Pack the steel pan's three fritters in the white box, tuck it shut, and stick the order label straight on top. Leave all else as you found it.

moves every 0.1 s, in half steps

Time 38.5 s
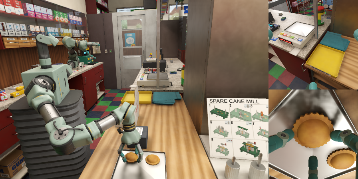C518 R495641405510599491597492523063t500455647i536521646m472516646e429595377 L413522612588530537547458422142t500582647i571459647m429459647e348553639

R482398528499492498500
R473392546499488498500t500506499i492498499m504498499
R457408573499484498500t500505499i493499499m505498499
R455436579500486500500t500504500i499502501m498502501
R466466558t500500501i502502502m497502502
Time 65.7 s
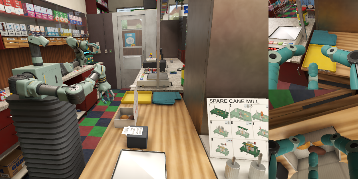C518 R448612519518598503577484562033t500475647i521512646m479512646e415575455 L413523623594532509522460411033t500524646i521488647m479488647e356553668

L521510470508518509500
L526512462508522512500
L530516454509526513500
L533518448510530515500
L536522441510534515500
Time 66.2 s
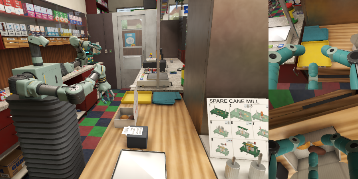C518 R448612519518598503577484562033t500475647i521512646m479512646e415575455 L419526615592540496510467406033t500524646i521488647m479488647e360552667

L538524433508538516500
L538528426504544517500e528498489
L538530419500548519500e532504491
L535534411496550519500e536506489
L533534403491554520500e541506486
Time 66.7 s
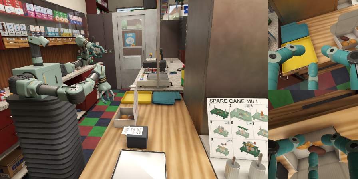C518 R448612519518598503577484562033t500475647i521512646m479512646e415575455 L427533599580551470485469406033t500524646i521488647m479488647e367552665

L528534396487556520500e542508485
L525532391481556522500e547514484
L521530389474556522500e546516482
L519524385465554523500e549522480
L519518388457552525500e551526476
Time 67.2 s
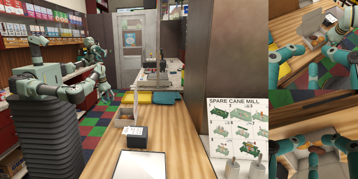C518 R448612519518598503577484562033t500475647i521512646m479512646e415575455 L431539576553554435457450424033t500525646i521488647m479488647e377554661

L520510390448548526500e550534478
L524502397440542529500e552540474
L534492405434534530500e553544471
L547488418428526536500e552550469
L563486431425516539500e547556470
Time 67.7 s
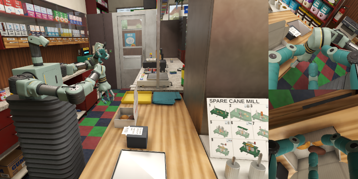C518 R448612519518598503577484562033t500475647i521512646m479512646e415575455 L437538556523527407457417465033t500525646i521488647m479488647e387562656

L575486447422508541500e539558472
L580482465425500539500e531558475
L576478482428494536500e527552475
L574476497433488533500e519546481
L578482510439484534500e514542484
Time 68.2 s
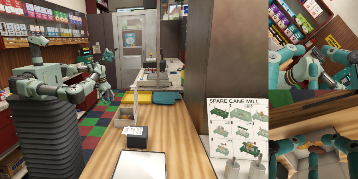C518 R448612519518598503577484562033t500475647i521512646m479512646e415575455 L453533550522484404481402511033t500525646i521488647m479488647e394572651

L587494520444478536500e510540486
L599510529448472541500e511542484
L608532535453468545500e510546482
L614558541459464550500e508544483
L615582542466462555500e505544485
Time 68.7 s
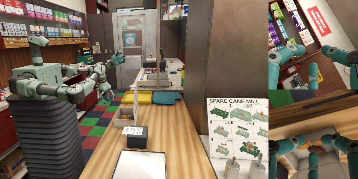C518 R448612519518598503577484562033t500475647i521512646m479512646e415575455 L474537557548465420504410542033t500525646i521488647m479488647e396580648

L611608543474462559500
L605626542477464565500
L599626536474468571500e511540476
L594600525458474579500e525534465
L592560510437482588500e541528450
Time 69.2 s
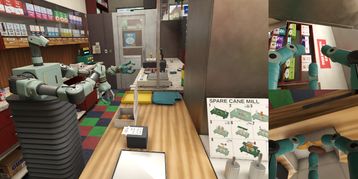C518 R448612519518598503577484562033t500475647i521512646m479512646e415575455 L497560566577481440532430564033t500525646i521488647m479488647e397588644

L587532494420488594500e554520437
L576514477411494595500e560510431
L562512463411498595500e561504428
L545514448414502596500e558498427
L529514434417506593500e556498424
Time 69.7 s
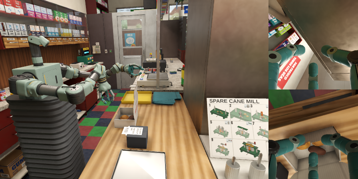C518 R448612519518598503577484562033t500475647i521512646m479512646e415575455 L511565560585503447552507585033t500525646i521488647m479488647e408590632

L513514420422510593500e551494424
L498516416431512589500e546492428
L490524421450512582500e542486435
L485536443476514570500e535482447
L484550472504516554500e527476464
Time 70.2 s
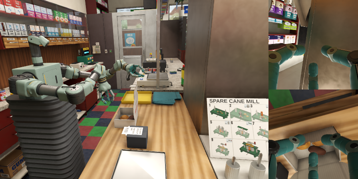C518 R448612519518598503577484562033t500475647i521512646m479512646e415575455 L511571546572528436537563568033t500525646i521488647m479488647e417589618

L486560500525518539500e519474478
L482562516537522528500e513472487
L479558523537524521500e512474490
L476552525535526518500e510474494
L473544525531528516500e510476494
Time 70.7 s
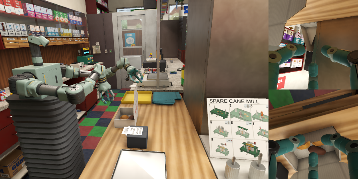C518 R448612519518598503577484562033t500475647i521512646m479512646e415575455 L507583549554554436537554576033t500525646i521488647m479488647e420584615

L471538526530528514500e507480493
L472530523526528512500
L472524520523526509500
L473520517520524509500
L475516516516522506500
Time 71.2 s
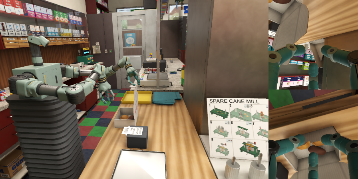C518 R448612519518598503577484562033t500475647i521512646m479512646e415575455 L502589553538568438547544577033t500525646i521488647m479488647e421580615

L478512517513520506500
L480508513510518505500
L483506511508516505500
L487504509507512503500
L489502505506508501500
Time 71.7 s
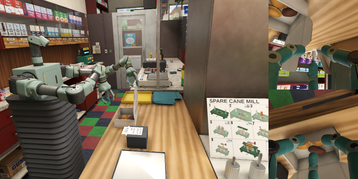C518 R448612519518598503577484562033t500475647i521512646m479512646e415575455 L498591556529573438554540573033t500525646i521488647m479488647e421578615

hold
L494500502503502501500
hold
hold
hold
R501496497502500499500
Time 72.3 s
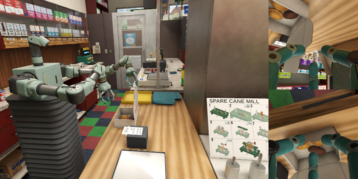C518 R448612519518598503577484562033t500475647i521512646m479512646e415575455 L498592557528574439555540573033t500525646i521488647m479488647e421577615

R515480493506506491500 L501502494
R532460484513512480500 L503504491
R549440476519518471500 L506508487
R557428470521520465500 L506508484500502500500
R561420466522522464500e492504469 L507510481
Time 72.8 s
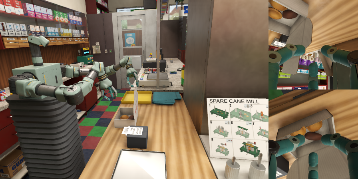C518 R456603516533594510579467552033t500475647i521512646m479512646e414575450 L499593555527574439555540573033t500525646i521488647m479488647e422577613

R561414466524522463500e492508472 L507512481
R561410461524524463500e492508472 L509512480
R561406458524524463500 L509514480
R563402454523522462500 L508512478
R567400452523522462500 L507510481
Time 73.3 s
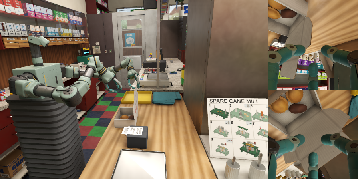C518 R470584508557580517573440532033t500475647i521512646m479512646e412575445 L501596551527574439556540573033t500525646i521488647m479488647e423578609

R574402452522522464500 L507510481
R584408458522520467500 L507510481
R600432471516516473500 L506510484
R614460489511510481500 L506510487
R616492504 L504508488
